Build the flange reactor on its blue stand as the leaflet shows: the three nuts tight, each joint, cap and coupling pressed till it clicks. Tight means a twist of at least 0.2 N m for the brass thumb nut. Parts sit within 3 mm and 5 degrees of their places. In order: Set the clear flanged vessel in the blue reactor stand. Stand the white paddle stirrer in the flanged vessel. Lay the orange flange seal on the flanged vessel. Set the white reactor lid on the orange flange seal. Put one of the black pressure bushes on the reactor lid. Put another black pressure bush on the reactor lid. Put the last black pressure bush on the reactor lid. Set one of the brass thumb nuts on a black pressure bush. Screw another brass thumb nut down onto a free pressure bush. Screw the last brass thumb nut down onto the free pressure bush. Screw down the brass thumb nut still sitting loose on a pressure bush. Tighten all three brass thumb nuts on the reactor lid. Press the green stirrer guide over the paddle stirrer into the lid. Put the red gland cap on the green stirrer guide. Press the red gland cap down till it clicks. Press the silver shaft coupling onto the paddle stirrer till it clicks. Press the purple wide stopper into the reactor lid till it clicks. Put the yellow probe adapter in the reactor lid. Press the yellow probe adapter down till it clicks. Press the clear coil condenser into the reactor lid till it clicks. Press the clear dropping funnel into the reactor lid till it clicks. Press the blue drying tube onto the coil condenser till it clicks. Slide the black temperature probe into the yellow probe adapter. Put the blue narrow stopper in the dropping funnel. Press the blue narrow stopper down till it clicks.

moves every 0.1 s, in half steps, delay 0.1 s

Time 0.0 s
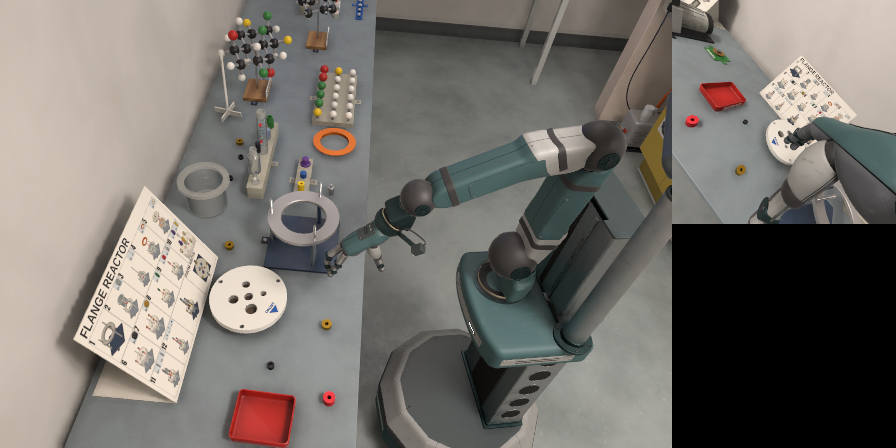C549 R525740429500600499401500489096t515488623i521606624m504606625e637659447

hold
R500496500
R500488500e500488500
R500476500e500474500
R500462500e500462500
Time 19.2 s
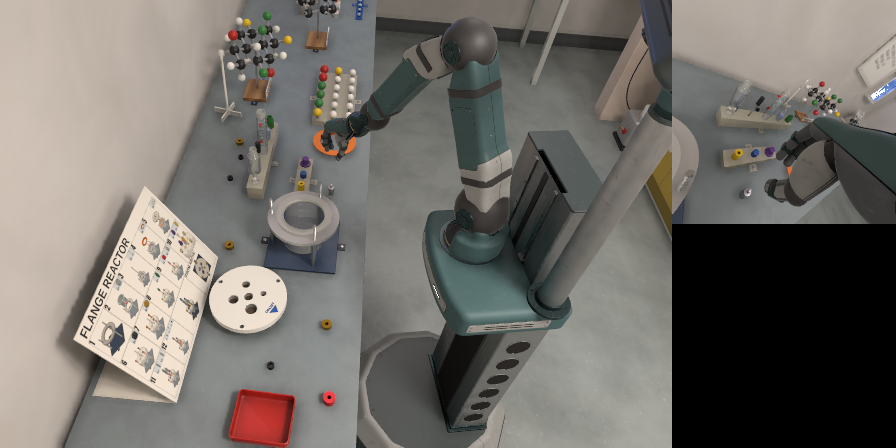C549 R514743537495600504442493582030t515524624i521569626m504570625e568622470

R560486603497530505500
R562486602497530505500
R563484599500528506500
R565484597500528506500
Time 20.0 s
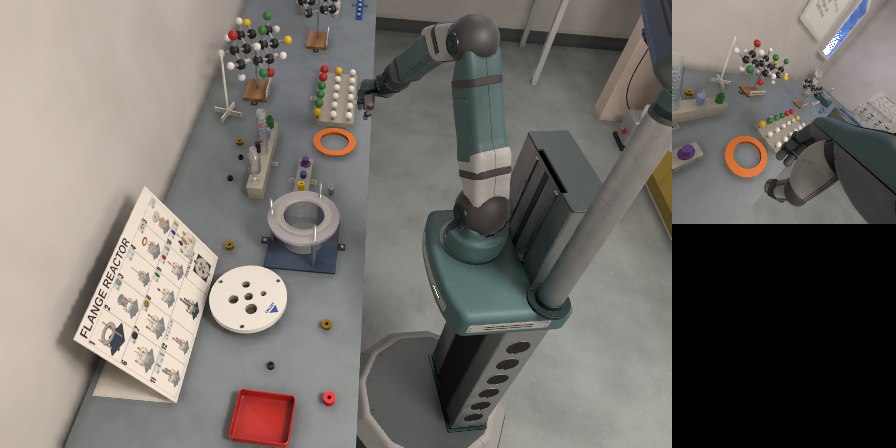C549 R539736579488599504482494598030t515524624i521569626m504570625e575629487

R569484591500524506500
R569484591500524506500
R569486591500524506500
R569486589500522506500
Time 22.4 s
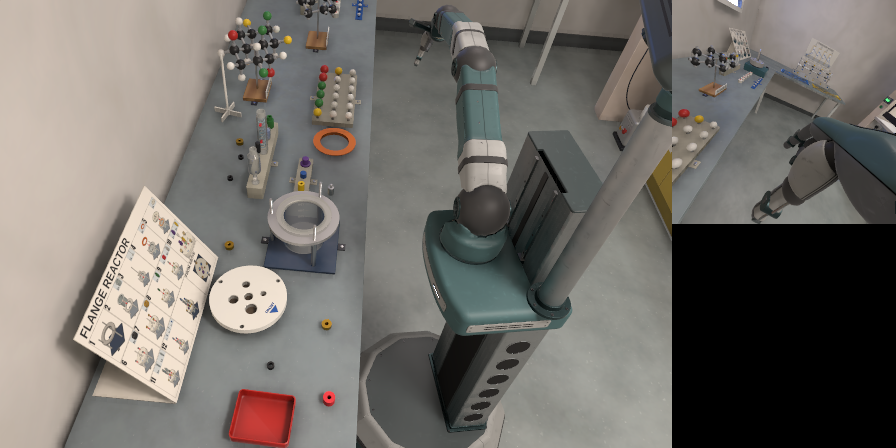C549 R584726641476596512533496594067t515492624i516604624m506544581e590663518

Rm500500496
Ri500501500m500499497
hold
hold
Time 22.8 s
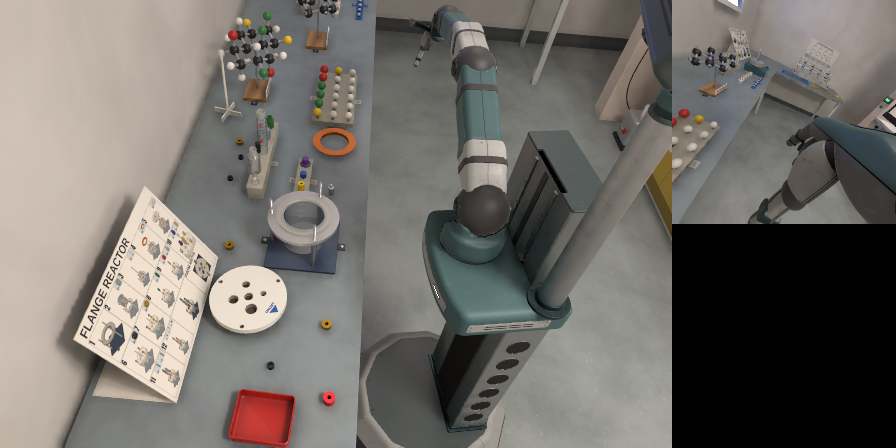C549 R584726641476596512533496594072t515488623i515605624m506544574e590663518

B499500502
B497500506
B494500512
R502498499 B491500517
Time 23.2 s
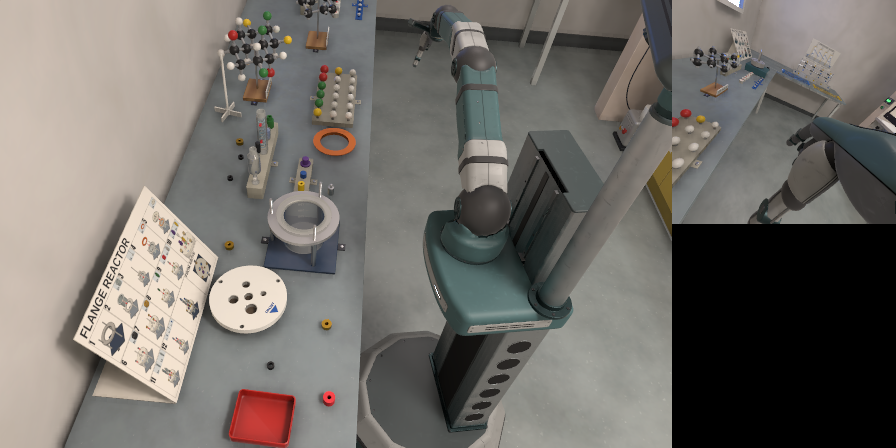C549 R582726640475596512532496595072t515488623i515606624m506544574e590663518

B488500523
R500500500 B485500529
B482499535
R498500500 B480499539
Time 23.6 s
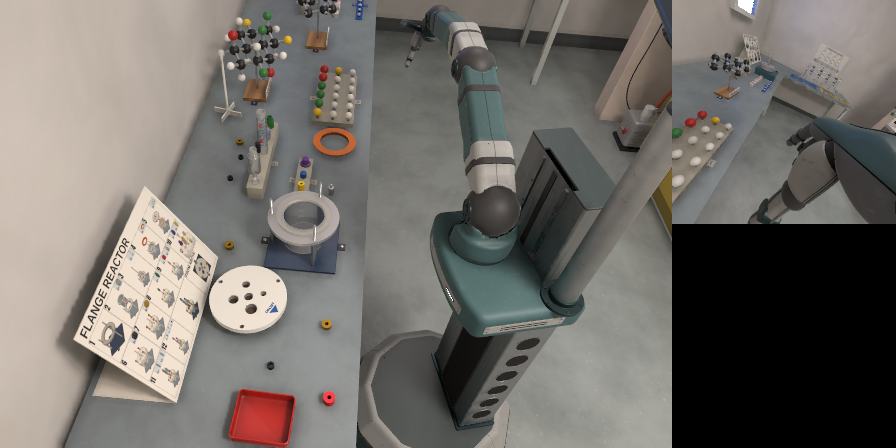C549 R572726639474596510524496597072t515488623i515606624m506544574e590663518

B477499544
B475499548
B472499553
R500500498 B470498558
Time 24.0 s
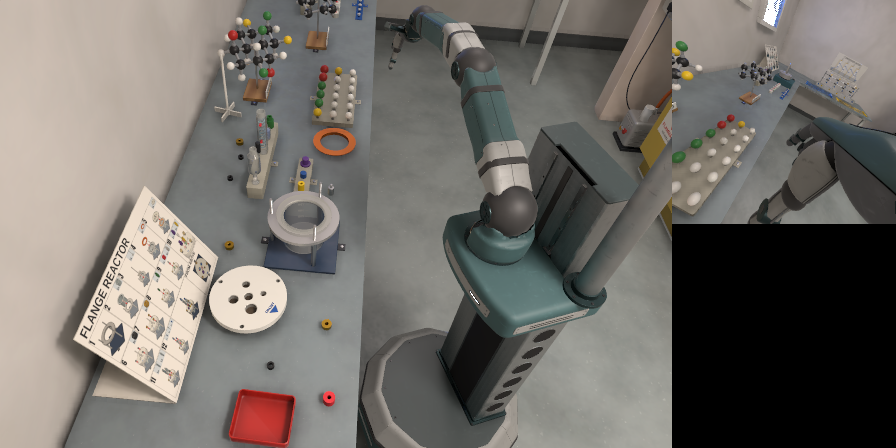C549 R556726634473596506511496599072t515488623i515606624m506544574e590663517

B467498563
B465498566
B464498568
B462497573
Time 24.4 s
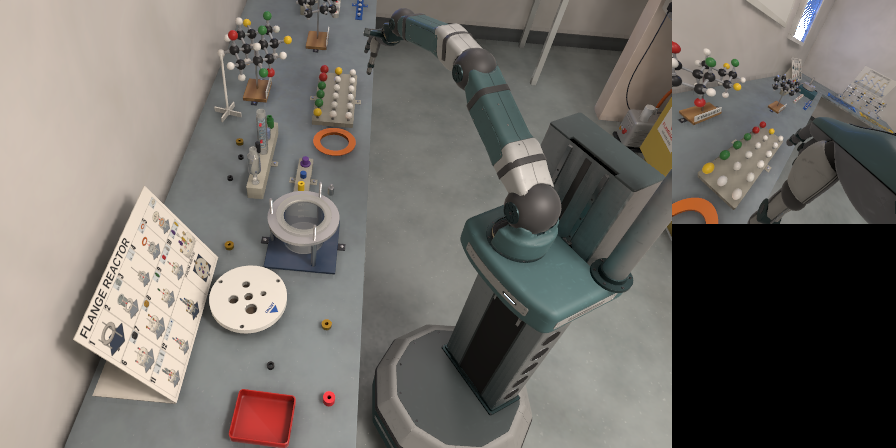C549 R537726626473596502494496600072t515488623i515606624m506544574e590663516

R496500500 B460497577
B459497579
B458497581
B456496584
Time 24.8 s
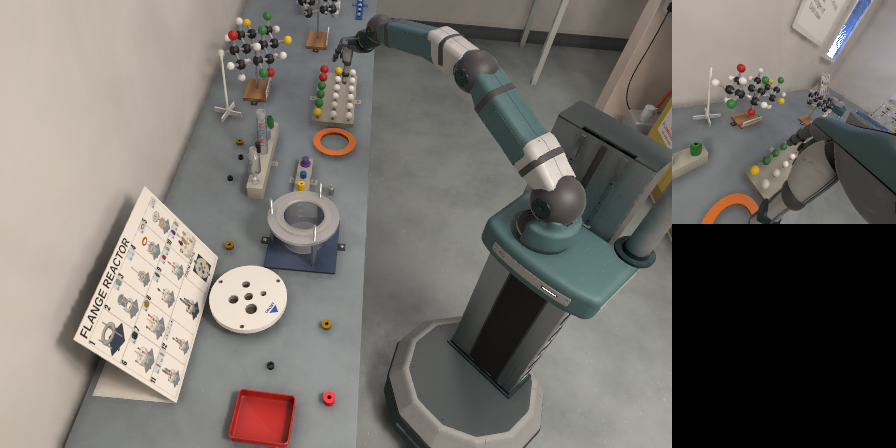C549 R511726607473596495469496595072t515488623i515606624m506544574e590663514

B455496586
R500500500 B454496587
B454496587
B453496589
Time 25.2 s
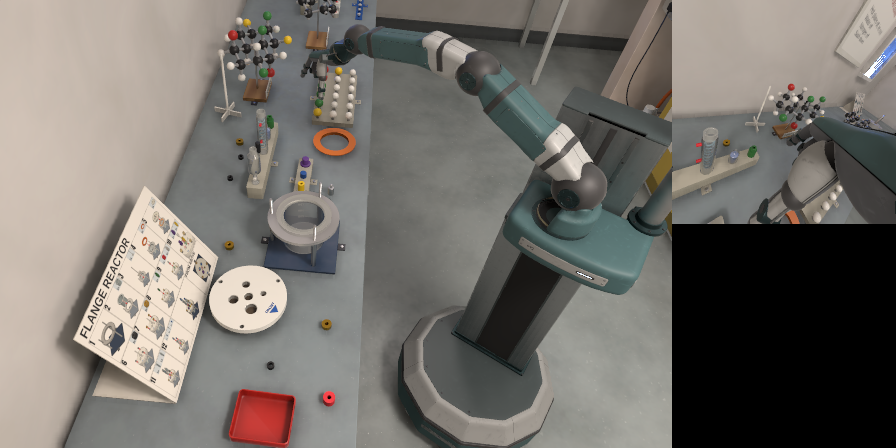C549 R491726583475596488446496584072t515488623i515606624m506544574e592663512

B453496590
B453496589
B453495589
B453495589
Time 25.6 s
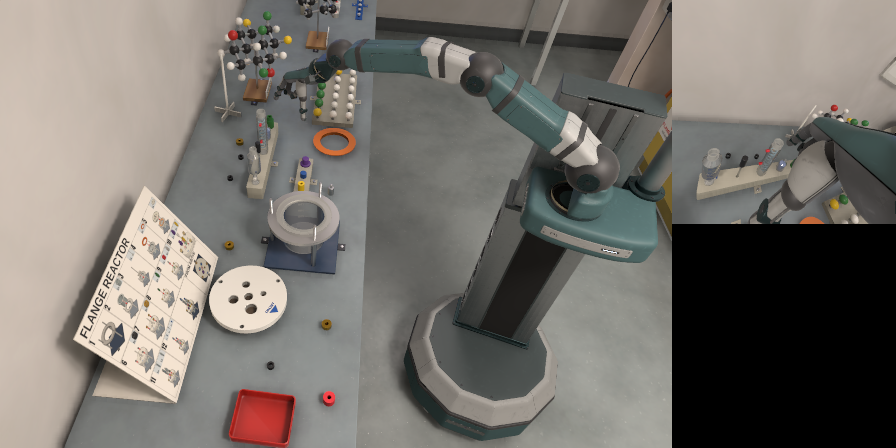C549 R478726553479596482426496567072t515488623i515606624m506544574e593663511

B454496587
B455496584
B456496584
B456496584
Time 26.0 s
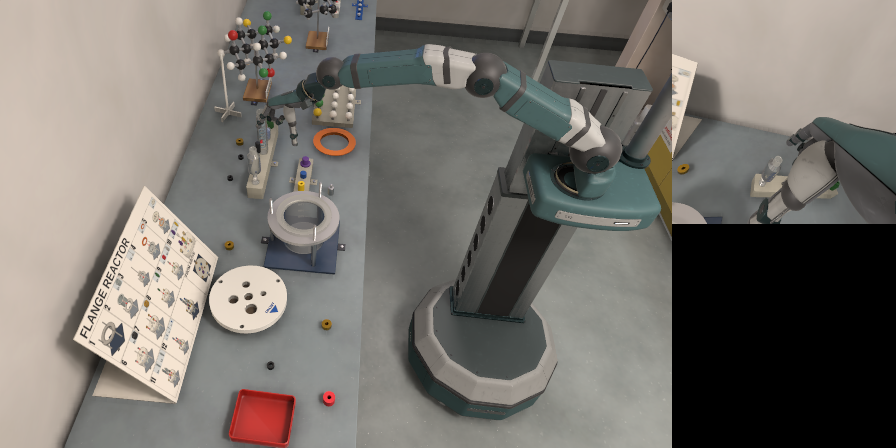C549 R473726522484596477411496546072t515488623i515606624m506544574e595663510

B458496580
B459496578
B461496574
B462496570
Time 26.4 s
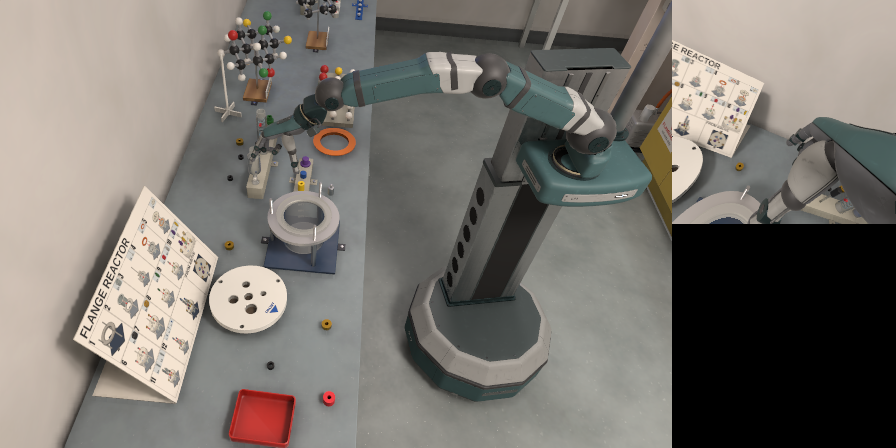C549 R475726493490596474403496524072t515488623i515606624m506544574e596663510

B465497566
R500500500 B467497561
R500500500 B468497557
B470497553
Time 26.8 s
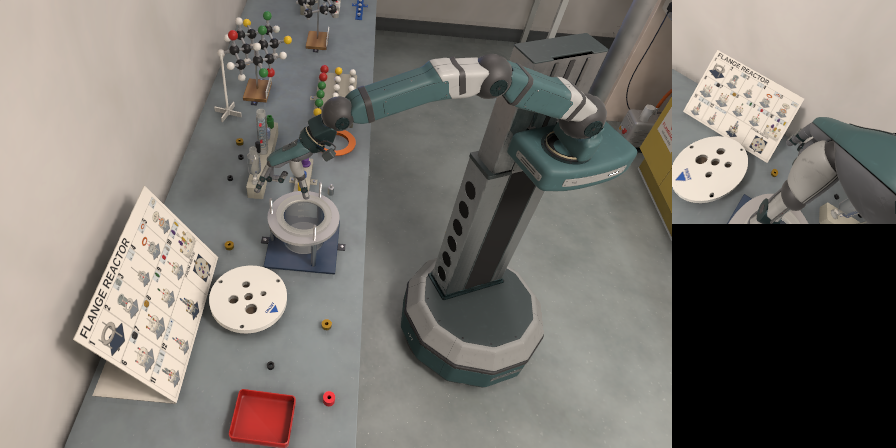C549 R483726469495596473400496505072t515488623i515606624m506544574e598663510

B473498547
R500500500 B476498541
B478498537
B481498533
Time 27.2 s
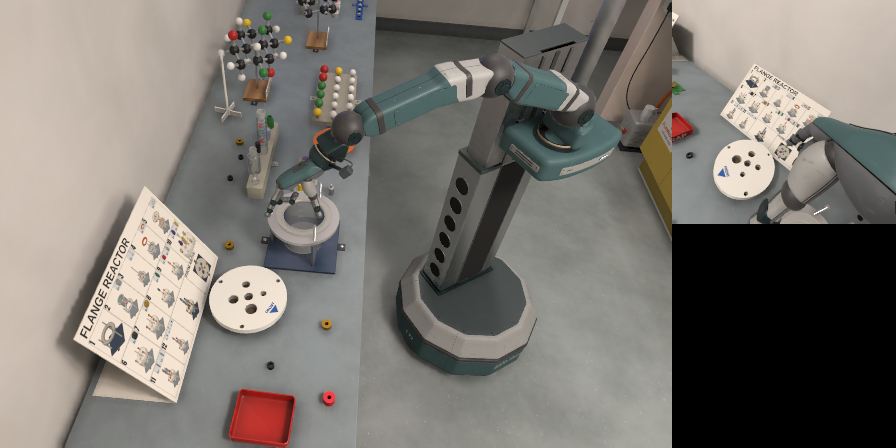C549 R490726454499596473400496491072t515488623i515606624m506544574e599663510

B484499528
R500500500 B486499522
B489499519
B492499514
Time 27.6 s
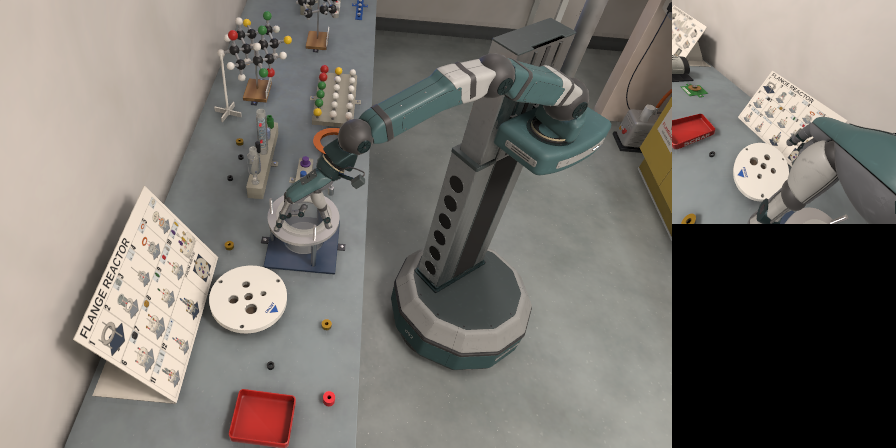C549 R495726447501596473401496483072t515488623i515606624m506544574e599663511

R500498502 B495499510
hold
B496499500
R500500500 B489499493
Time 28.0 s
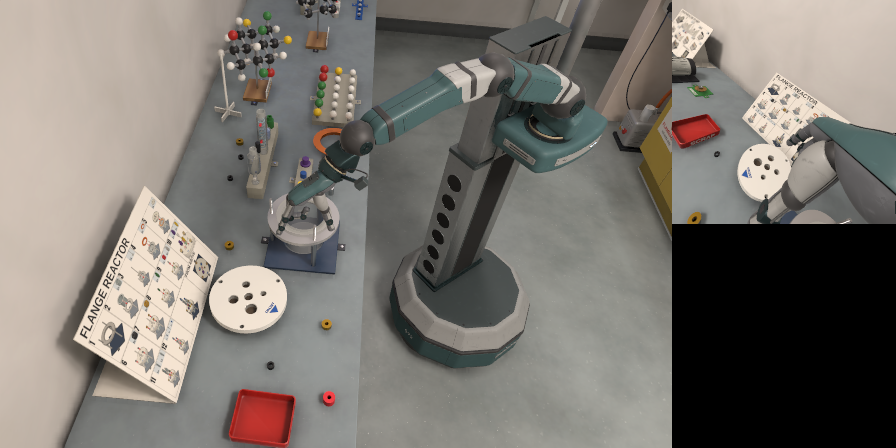C549 R496725446501596473402496482072t515488623i515606624m506544574e599663512

B479499483
B469500469
R497500505 B459501456
R497500504 B451502447
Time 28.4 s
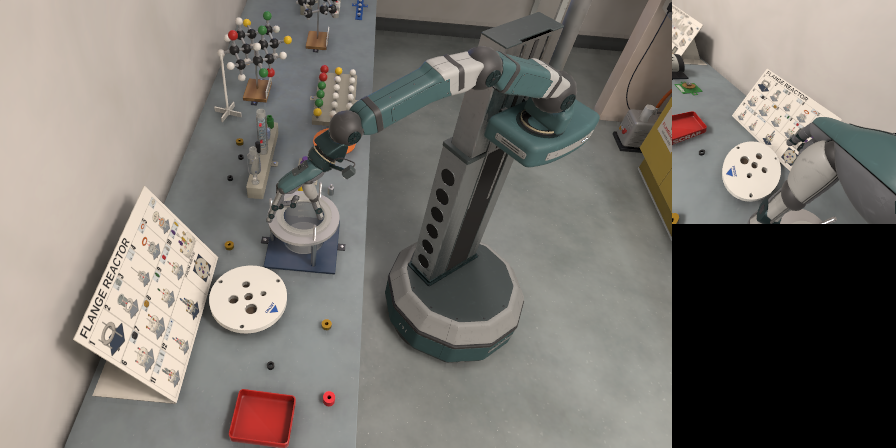C549 R484726463500596473401496486072t515488623i515606624m506544574e590663524

B444503442
R500500502 B438504438
B433505435
B430506434
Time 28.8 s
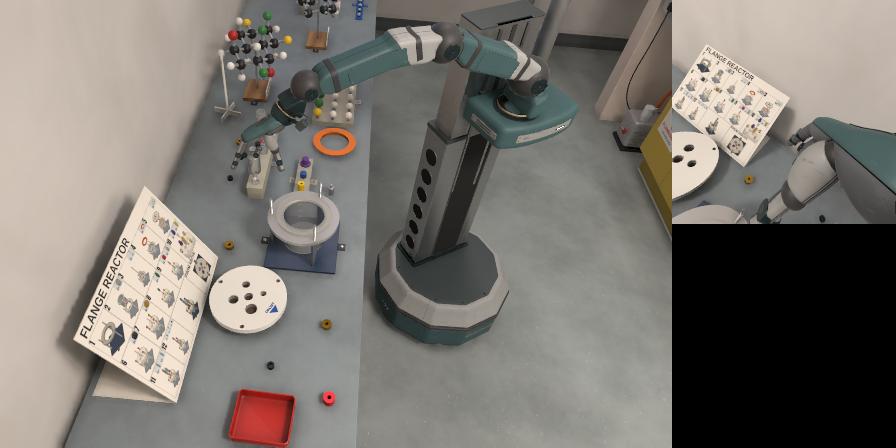C549 R457726511496596473400496501072t515488623i515606624m506544574e571663555

R500498502 B428507435
B427507437
B428506441
B430506445
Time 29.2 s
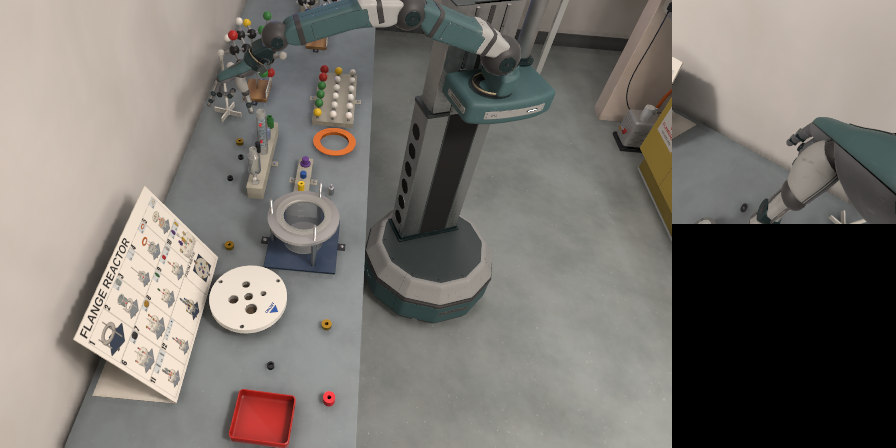C549 R435726573491596474402496519072t515488623i515606624m506544574e555663596

B434506448
B440505453
B447504462
R503500495 B454504468
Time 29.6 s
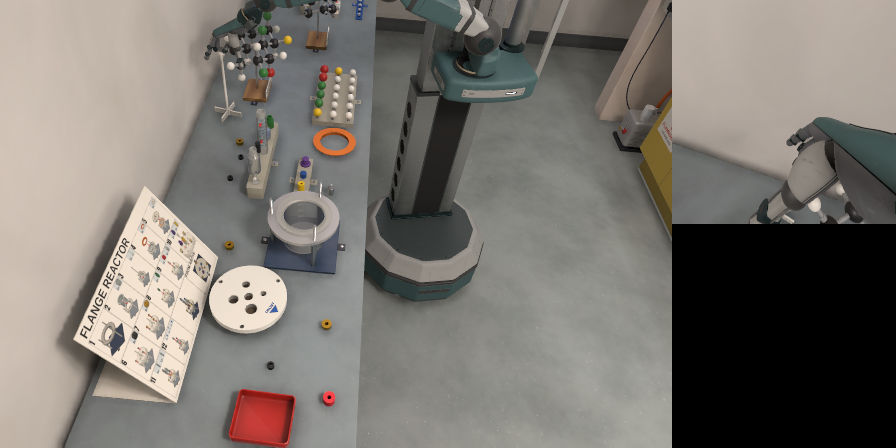C549 R426726627488596476406496534072t515488623i515606624m506544574e548663632

R501500497 B463503474
B472503483
R502498493 B482502491
B492502497
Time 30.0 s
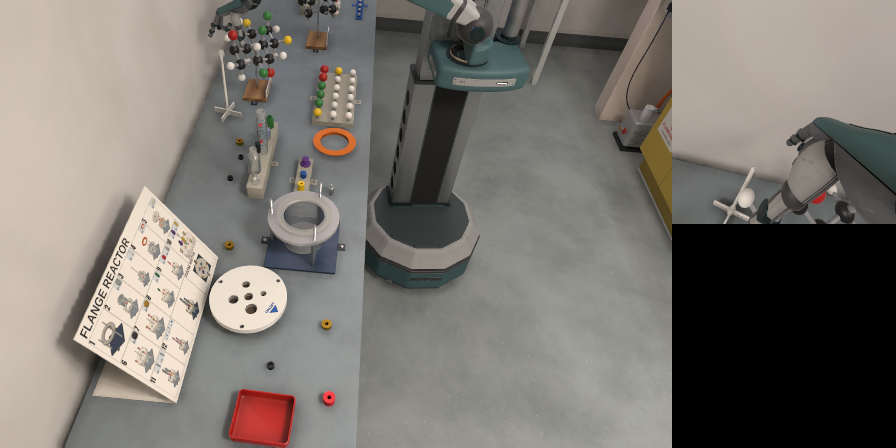C549 R424726652486596476408497540072t515488623i515606624m506544574e546663650

hold
hold
hold
hold
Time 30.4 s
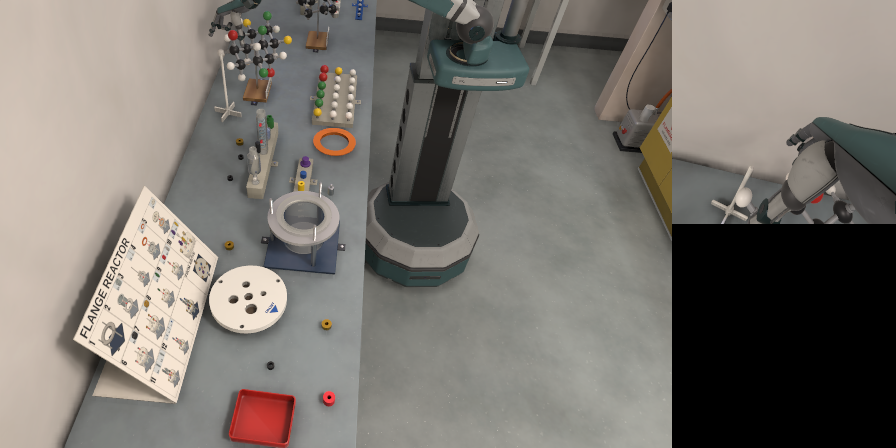C549 R424726651486596476408496539072t515488623i515606624m506544574e547663649

R500500500
hold
hold
hold
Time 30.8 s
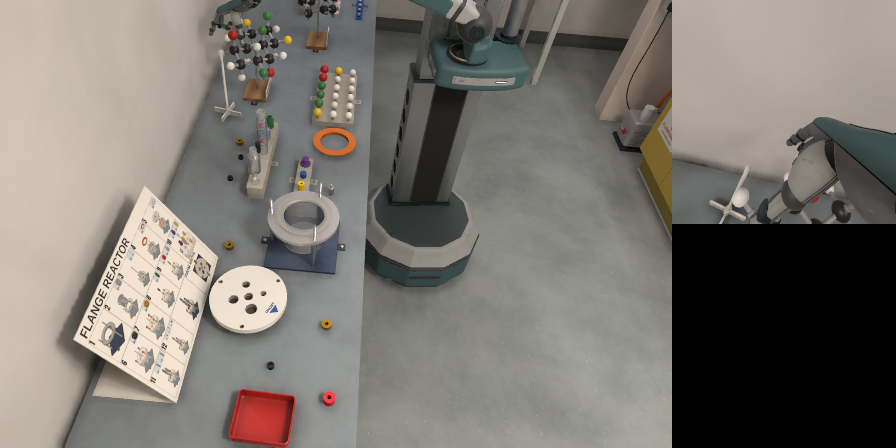C549 R424726652486596476408496540072t515488623i515606624m506544574e546663650

hold
hold
B500500500
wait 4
R488500498t500516502i500483502
R480500497
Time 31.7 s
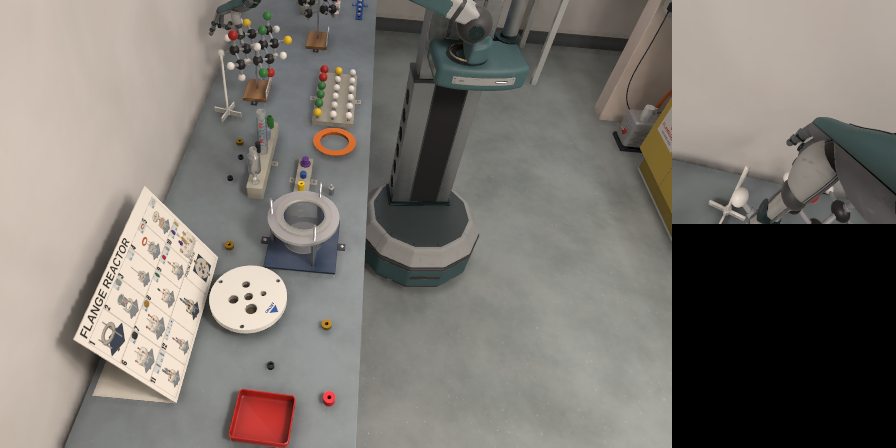C549 R424726652486596476408496540071t515488623i515605624m506544574e546664650

R483502496t500514501i500486501
Rt500509500i500490500
Rt500509500i500490500
Rt500510500i500490500
